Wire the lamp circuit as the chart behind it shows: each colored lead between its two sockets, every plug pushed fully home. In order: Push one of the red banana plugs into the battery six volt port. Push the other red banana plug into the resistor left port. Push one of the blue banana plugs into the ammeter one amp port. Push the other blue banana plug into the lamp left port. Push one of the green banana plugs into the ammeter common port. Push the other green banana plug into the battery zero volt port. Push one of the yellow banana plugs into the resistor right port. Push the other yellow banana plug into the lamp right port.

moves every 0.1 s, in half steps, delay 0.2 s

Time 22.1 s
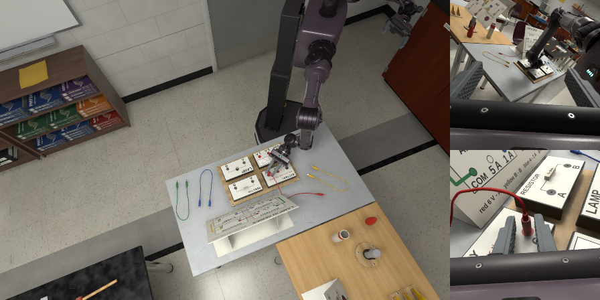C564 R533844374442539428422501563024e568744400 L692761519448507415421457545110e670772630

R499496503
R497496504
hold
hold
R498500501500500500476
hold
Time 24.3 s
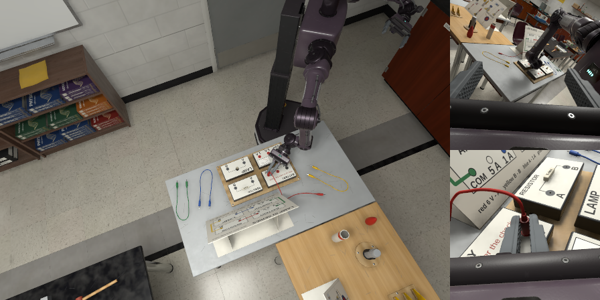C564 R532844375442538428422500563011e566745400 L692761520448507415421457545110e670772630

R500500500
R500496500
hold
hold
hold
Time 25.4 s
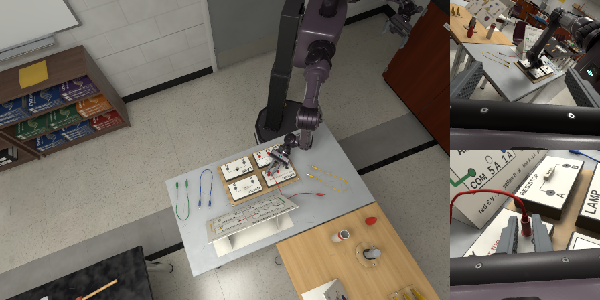C564 R533843374442539428423501563032e568743399 L692761519448507415421457545110e670772630

R501498506
R511494517
R518484522502500499500
R514462515506504495500e549450486 Le504500498
R511440508511510490500e591398485
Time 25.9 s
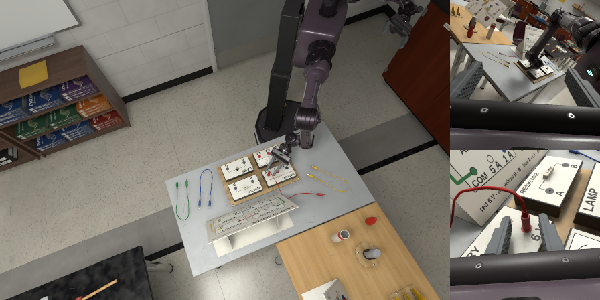C564 R535842377442540429423501563036e567744400 L692761519448507415421457545110e670772630

R513424504514516488500e602364501
R517416502518520486500e587346529
R524414499518522482500e571338555
R529416496519522479500
R540422491519522477500e507364588
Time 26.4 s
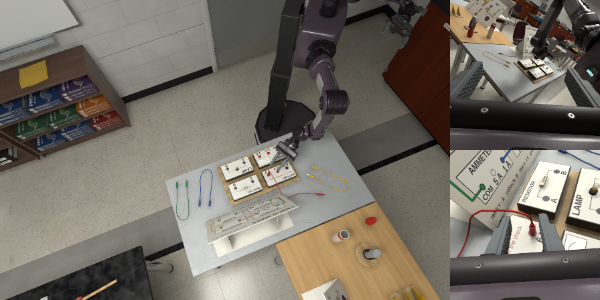C564 R540822378439556443432501574036e590709404 L693761519448507415421457545110e670772630

R546432485520522474500e451392588
R551444481518524475500e422428572
R552454475517524476500e420464550
R558464472516522474500e424490528
R560474472513522473500e430508509
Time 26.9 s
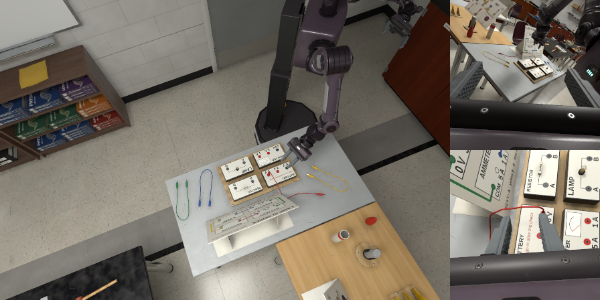C564 R555804372446578469452501588036e579684424 L692761520448507415421457545110e670772630

R560484469513522473500e438528489
R560494469511522474500e450540476
R560504469510522472500e471540470
R560512469509522473500
R560520469508522471500
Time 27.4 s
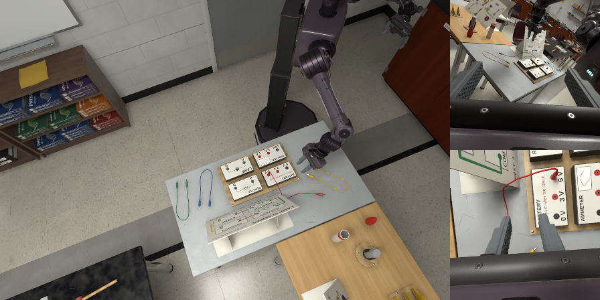C564 R570802365462592487469500595036e564690422 L692761519448507415421457545110e670772630

R559530470506520472500
R554538470503520471500
R549548473503522471500
R546558476502522470500
R543566478501522470500
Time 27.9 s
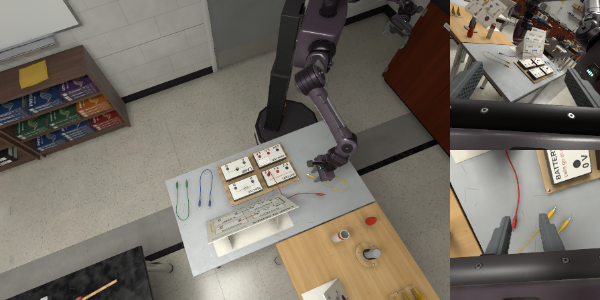C564 R586811356486599499490500599036e562703413 L692761519448507415421457544110e670772630

R537574481501522470500e491552478
R530580484499520471500
R522580491495520473500
R515578494496518475500
R508566498496514479500
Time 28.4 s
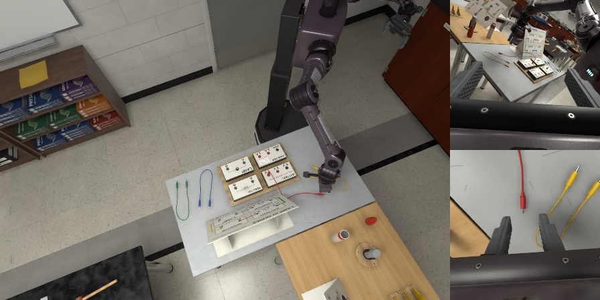C564 R596832350513599499510500599036e558717407 L692761519448507415421457544110e670772630

R503550501497510486500
R501526502496506493500
hold
hold
R496496502
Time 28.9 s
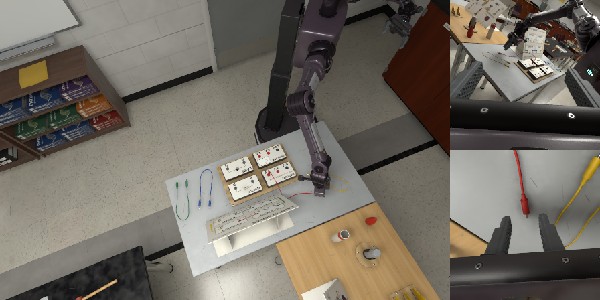C564 R597844350524597495518500598036e557724406 L692761519448507415421457544110e670772630

hold
hold
R496498502
hold
hold
R498500501499500498500
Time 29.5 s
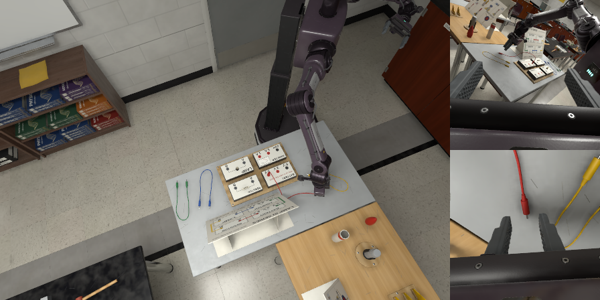C564 R597844350524597495518500598036e557724406 L692761519448507415421457545110e670772630

R503516501500498491500
R509534500498494483500
R509540500498494483500
R507536501498496488500
R505532502497498490500
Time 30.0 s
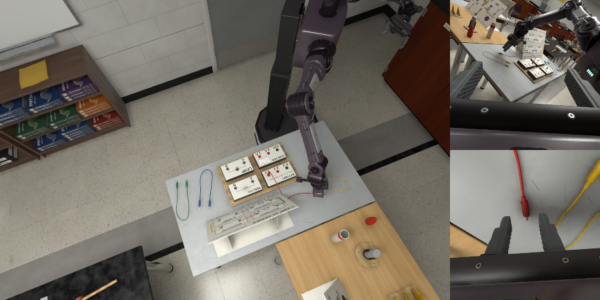C564 R598849349532595495516500599036e558728404 L692761519448507415421457545110e670772630

R504526503497498490500
R503518501498498492500
R504514503499498494500
R501508502
hold
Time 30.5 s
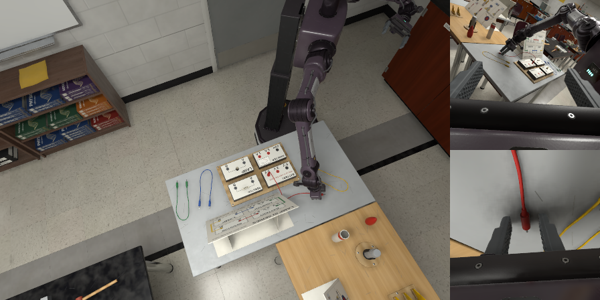C564 R600857349540592495513500599036e560734403 L692761519448507415421457545110e670772630

hold
R499500503500500500464
hold
hold
hold
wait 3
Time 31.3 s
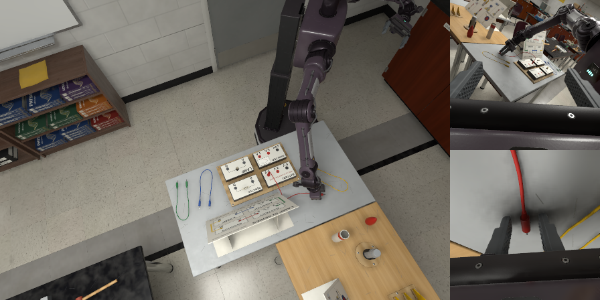C564 R600858349541591495513500599022e560734403 L692761519448507415421457545110e670772630

hold
R499492503
R498482501
R494470510500496504500
R486462530500488513500
